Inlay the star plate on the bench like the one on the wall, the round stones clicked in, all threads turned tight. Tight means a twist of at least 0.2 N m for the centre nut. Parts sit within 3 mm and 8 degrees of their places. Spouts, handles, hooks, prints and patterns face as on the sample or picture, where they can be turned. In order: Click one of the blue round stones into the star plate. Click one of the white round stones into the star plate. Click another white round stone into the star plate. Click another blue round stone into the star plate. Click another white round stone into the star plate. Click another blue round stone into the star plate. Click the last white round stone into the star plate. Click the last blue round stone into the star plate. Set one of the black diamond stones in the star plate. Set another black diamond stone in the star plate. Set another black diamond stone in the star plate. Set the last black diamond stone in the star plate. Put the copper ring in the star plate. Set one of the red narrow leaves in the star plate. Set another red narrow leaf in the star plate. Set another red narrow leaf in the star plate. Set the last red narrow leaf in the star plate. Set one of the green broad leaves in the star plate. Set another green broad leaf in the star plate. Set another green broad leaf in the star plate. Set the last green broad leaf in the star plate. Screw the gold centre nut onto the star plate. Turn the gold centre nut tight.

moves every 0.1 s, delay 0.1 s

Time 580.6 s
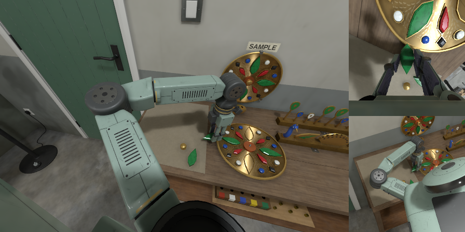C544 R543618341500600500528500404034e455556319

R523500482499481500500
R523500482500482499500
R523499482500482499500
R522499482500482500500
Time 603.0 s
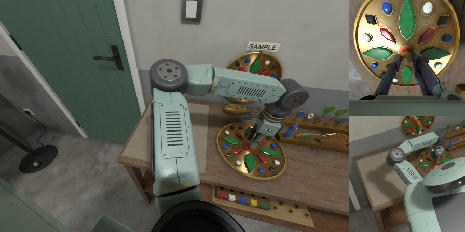C544 R582619333500600500537500593027e492546330

R500504500
R500503500
R500503500
R500503500
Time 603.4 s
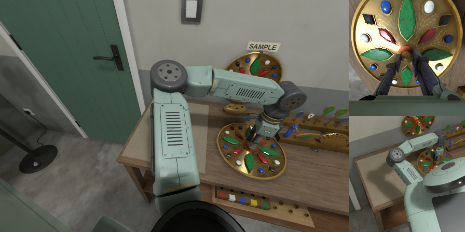C544 R582620333500600500537500593027e492547330

R500502500
R500502500
R500502500
hold
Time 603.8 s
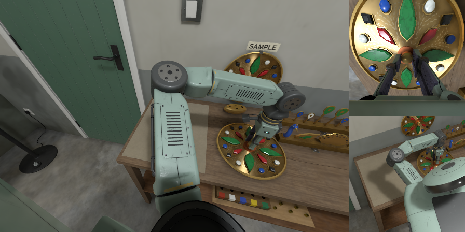C544 R582621333500600500537500593027e492548330

hold
R500501500500510500500
R500501500500522500500
R500501500500538500500
R500501500500550500500
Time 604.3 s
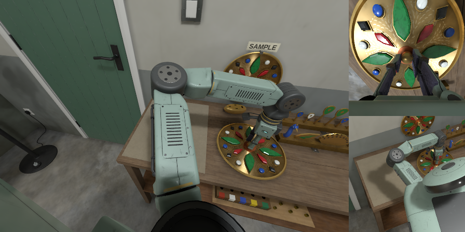C544 R582621333500600500563500578027e492550331

R500501500500556500500
R500501500500557500500e498518505
R500501500500557500500
R500501500500558500500
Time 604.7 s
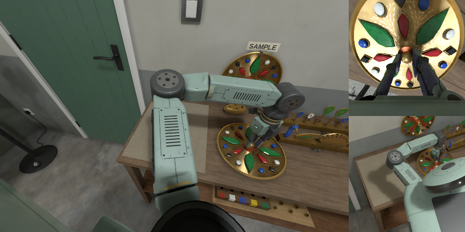C544 R582621333500600500600500508027e491556333

R500501500500557500500
R500501499500558500500
R500501499500557500500
R500501499500557500500
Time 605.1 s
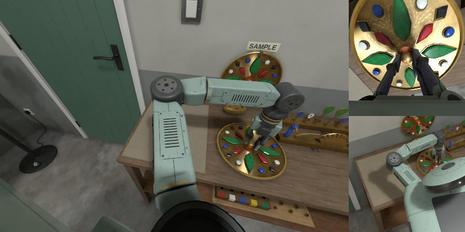C544 R582621333500600500574500433027e491561334

R500501499500557500500
R500501499500557500500
R500501499500557500500
R500501499500558500500
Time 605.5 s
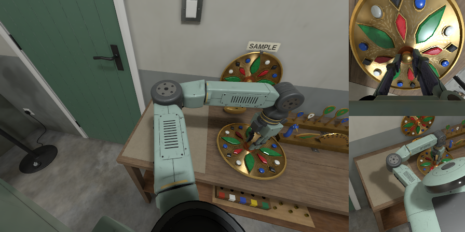C544 R582621333500600500511500401027e491563334

R500501499500556500500
R500501499500556500500
R500501499500557500500
R499501499500557500500e501510501
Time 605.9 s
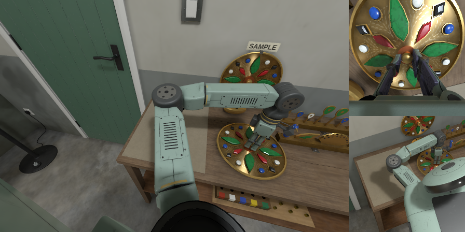C544 R582621333500600500435500424027e492567335

R499501499500556500500
R499501499500556500500
R500501499500556500500
R500501499500557500500
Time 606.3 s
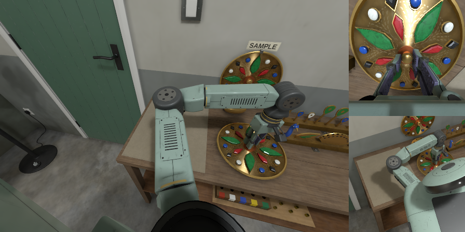C544 R584619333500600500400500506027e495569335

R499501499500558500500
R499501500500558500500
R499501500500557500500
R500501500500555500500
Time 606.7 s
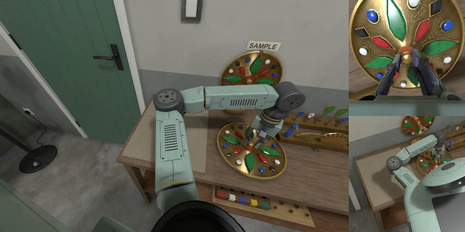C544 R584620333500600500429500571027e495570336

R500501500500544500500
R500501500500532500510
R500501500500516500507
R500501500500506500500
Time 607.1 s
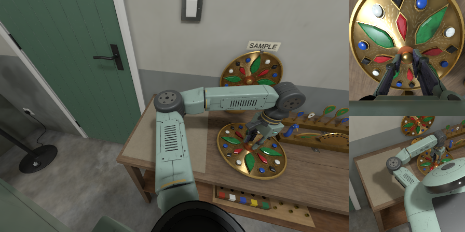C544 R584620333500600500479500598030e495572336

hold
R500500500500498500500
R500500500500487500500
R500500500500473500500
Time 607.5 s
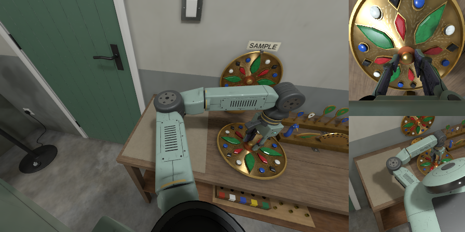C544 R584620333500600500478500598037e495572336

R500500500500459500500e498499500
R500500500500449500500
R500500500500444500500
R500500500500442500500
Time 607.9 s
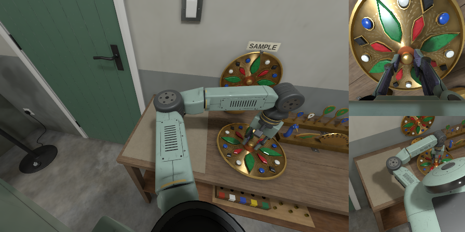C544 R582622333499600500425500567034e493573336

R500500500500442500500e499498500
R500500500500442500500
R500500500500442500500
R499501500500442500500
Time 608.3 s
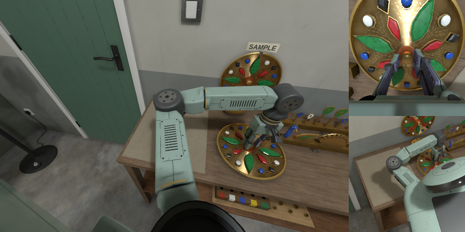C544 R582622333500600500401500490034e492572335

R500500500500442500500
R500499500500444500500
R500500500501442500500
R500500500500443500500
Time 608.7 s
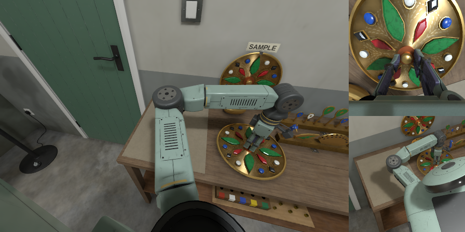C544 R582622333500600500441500420034e492569335

R500500500500442500500
R500500500500443500500
R500500500500443500500e499495499
R500500500500443500500
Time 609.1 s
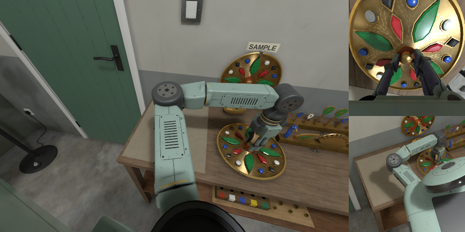C544 R582622333500600500530500404034e492564334

R500500500500442500500
R500500500501443500500
R500499500501443500500
R500500500500443500500
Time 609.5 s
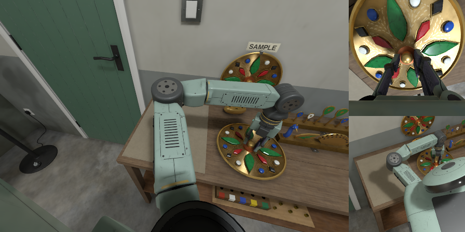C544 R582622333500600500585500448034e492561334

R500500500500442499500
R500500500500442499500
R500500500500442500500
R500500500499442500500e501489497
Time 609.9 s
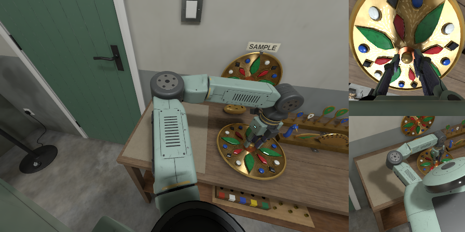C544 R582622333500600500593500538034e492554332

R500500500500442500500
R500500500500446500500
R500499500500458500500
R500500500500473500500
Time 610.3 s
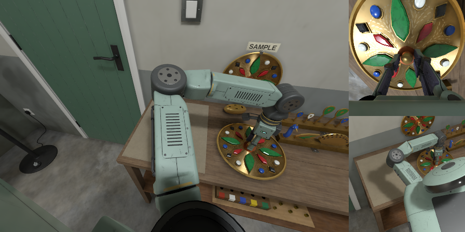C544 R582622333500600500547500588034e492550331

R500500500500487500500
hold
hold
R500500500500500500480
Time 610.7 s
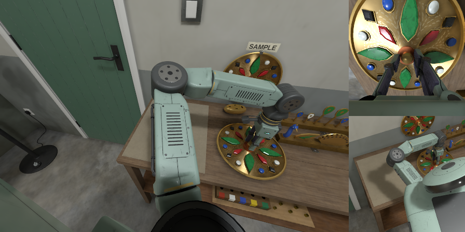C544 R582622333500600500531500595034e493548330

hold
hold
hold
hold
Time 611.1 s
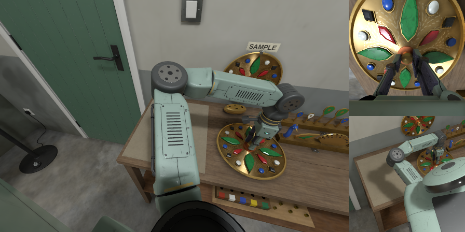C544 R582622333500600500531500595028e493548330

hold
hold
hold
R500500500500511500500
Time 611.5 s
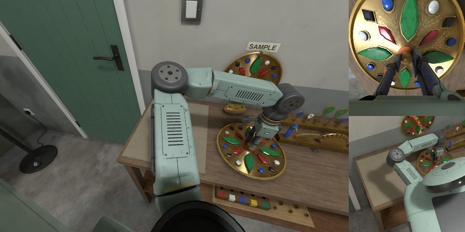C544 R582622333500600500531500595027e493548330

R500500500500523500500e498510503
R500500500500538500500
R500500500500550500500
R500500500500556500500
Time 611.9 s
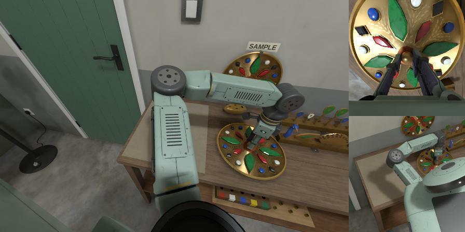C544 R582622333500600500566500575027e492551331

R500500500500558500500
R500500500500558500500
R500500500500558500500
R500500500500558500500
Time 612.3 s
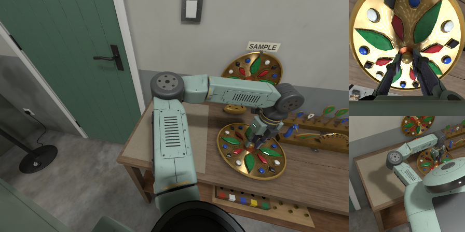C544 R582622333500600500600500492027e491557333

R500500500500558500500
R500500500500557500500e500514503
R500500500500558500500
R500500499500558500500
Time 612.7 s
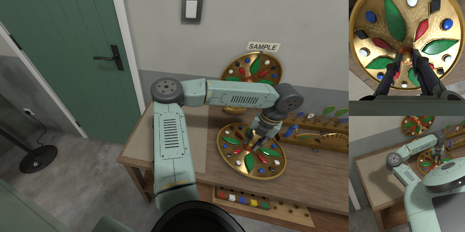C544 R582622333500600500561500421027e491563334

R500500499500558500500
R500500499500558500500
R500500499500558500500
R500500499500558500500
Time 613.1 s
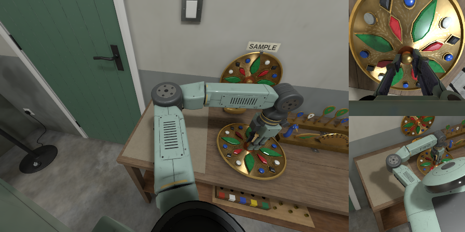C544 R582622333500600500494500400027e491565335

R500500499500558500500
R500500499500558500500
R500500499500557500500e500509501
R500500499500557500500
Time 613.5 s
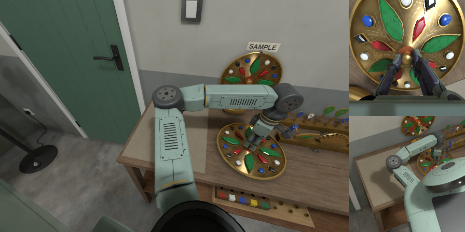C544 R582622333500600500416500446027e492569335

R500500499500557500500
R499500499500557500500
R499500499500557500500
R499500499500558500500
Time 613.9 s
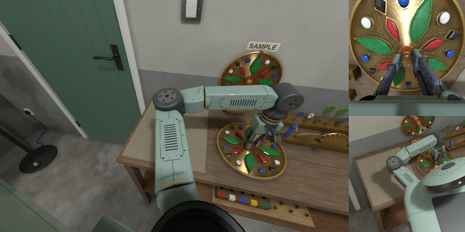C544 R582622333500600500403500525027e492572335

R500500499500558500500
R499500499500558500500
R499500499500555500500
R499500500500545500500
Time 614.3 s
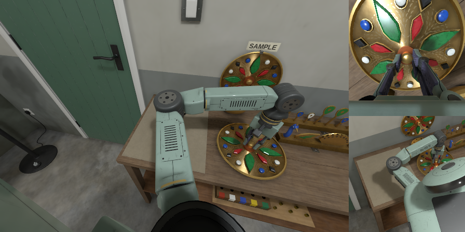C544 R582622333500600500453500588027e493573336

R499500500500531500510
R499500500500516500507
hold
hold
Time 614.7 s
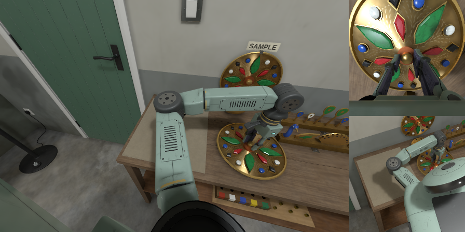C544 R582622333500600500480500598034e493574336

R501500500500498500500
R501500500500488500500e500502500
R500500500500474500500
R500500500500459500500
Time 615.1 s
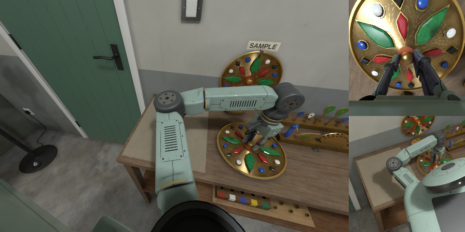C544 R584620333500600500470500595034e495572336

R500499500500448500500
R500500499500444500500e498496500
R500500500500443500500
R500501500500442500500
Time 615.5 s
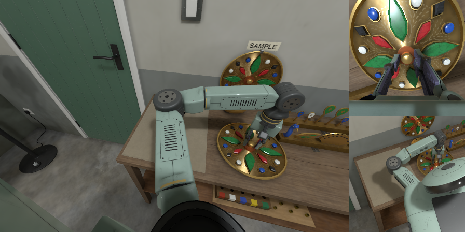C544 R584620333500600500413500550034e495571336

R500501500500443500500
R500500500500442500500e500498500
R500499500500442500500
R500500500500443499500
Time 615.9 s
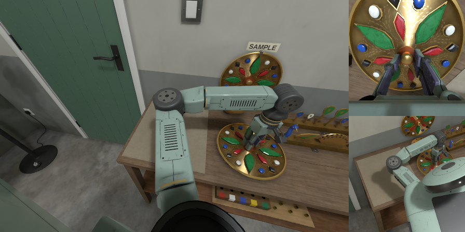C544 R582622333500600500408499460034e492571335

R500500500500442500500
R500500500500442500500
R500500500500442500500
R499500500500443500500
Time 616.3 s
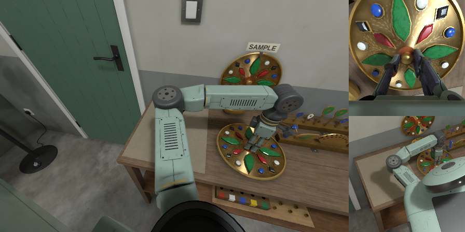C544 R582623333500600500459500409034e492569335

R499499500500443500500
R500500500500442500500
R500500500500443500500
R500500500500442500500
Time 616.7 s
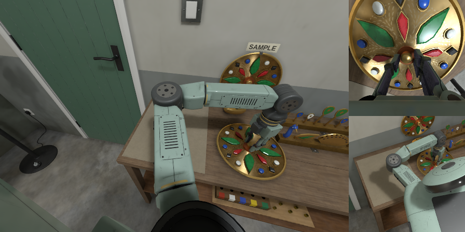C544 R582623333500600500548500412034e491564334

R500500500500442500500e500492498
R500500500500442500500
R500500500500443500500
R500499500500442500500
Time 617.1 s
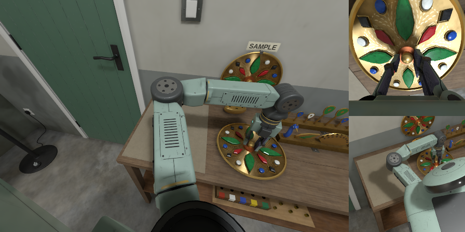C544 R582622333500600500594500466034e491560334

R500500500500443500500
R500500500500442500500e501491498
R500500500500443500500
R501500500500443500500
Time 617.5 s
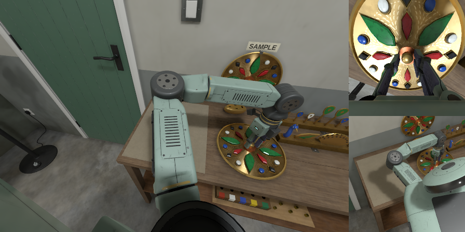C544 R582622333500600500583500556034e492554332

R500500500500446500500
R500500500500458500500
R500499500500474500500
R500500500500487500500
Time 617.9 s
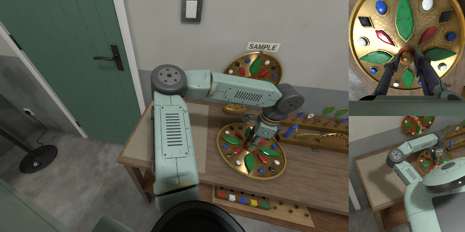C544 R582622333500600500539500592034e492550331

hold
hold
R500500500500500500480
hold
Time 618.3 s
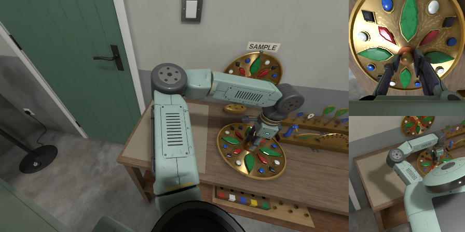C544 R582622333500600500532500595034e492549331

hold
hold
hold
hold
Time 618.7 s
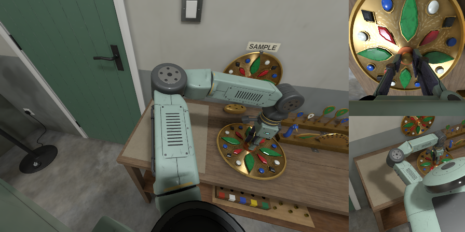C544 R582622333500600500532500595028e492549331

hold
hold
hold
hold
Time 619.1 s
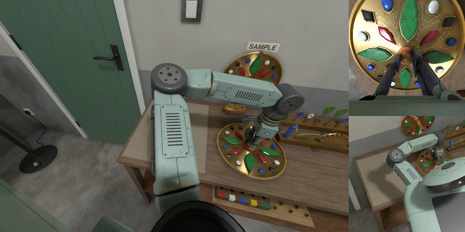C544 R582622333500600500532500595027e492549331

R500500500500510500500
R500500500500523500500
R500500500500538500500
R500500500500550500500
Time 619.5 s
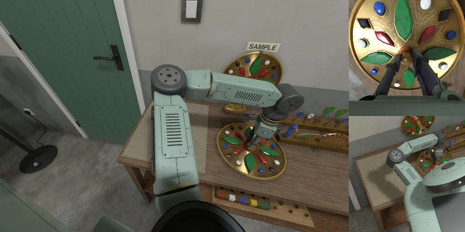C544 R582622333500600500552500586027e492550331

R500500500500556500500e498518505
R500500500500557500500
R500500500500557500500
R500500499500557500500
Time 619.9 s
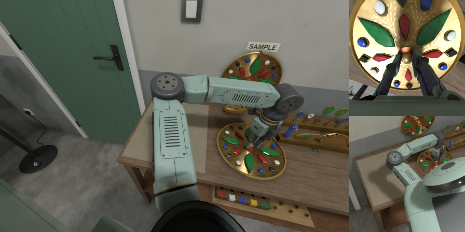C544 R582622333500600500599500513027e491558333

R500500499500559500500
R500500499500558500500
R500500499500558500500
R500500499500558500500
